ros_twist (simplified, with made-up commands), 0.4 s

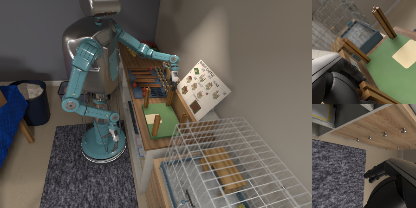R 156 -361 732, -53 -18 -83, 74 -57 -35, 96, tips 15 -12 123, 21 106 124, 4 106 125. L 575 43 1020, 1 0 -100, -28 96 0, 26, tips 14 -25 124, 19 -65 125, 3 -66 125. Base. Camera 373 -1065 1774, 7 76 -65, 99 4 15

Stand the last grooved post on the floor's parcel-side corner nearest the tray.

right_twist: {linear: {x: 0.000, y: 0.000, z: 0.000}, angular: {x: 0.00, y: 0.00, z: 0.00}}
right_gripper: {position: 0.096}
right_thumb: {thumb_x: 0.000, thumb_y: 0.000, thumb_z: 0.000}
right_index: {index_x: 0.000, index_y: 0.000, index_z: 0.000}
right_middle: {middle_x: 0.000, middle_y: 0.000, middle_z: 0.000}
left_twist: {linear: {x: 0.000, y: 0.001, z: -0.023}, angular: {x: 0.00, y: 0.00, z: 0.00}}
left_gripper: {position: 0.011}
left_thumb: {thumb_x: 0.000, thumb_y: 0.000, thumb_z: 0.000}
left_index: {index_x: 0.000, index_y: 0.000, index_z: 0.000}
left_middle: {middle_x: 0.000, middle_y: 0.000, middle_z: 0.000}
cmd_vel: {linear: {x: 0.000, y: 0.000}, angular: {z: 0.000}}
